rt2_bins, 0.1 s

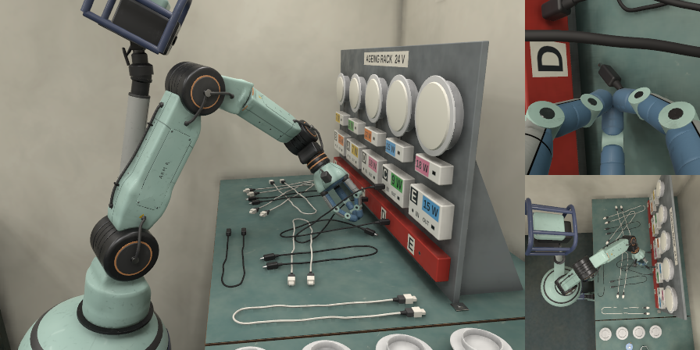R 540 129 848, 50 -45 -74, -55 50 -67, 1, tips 0 -9 147, 8 4 147, -7 4 148. Base. Camera 247 -820 1252, 6 96 -29, 100 -7 -4

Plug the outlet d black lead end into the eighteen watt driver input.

0 128 128 128 128 128 128 255 128 129 127 127 127 127 130 127 126 128 128 128
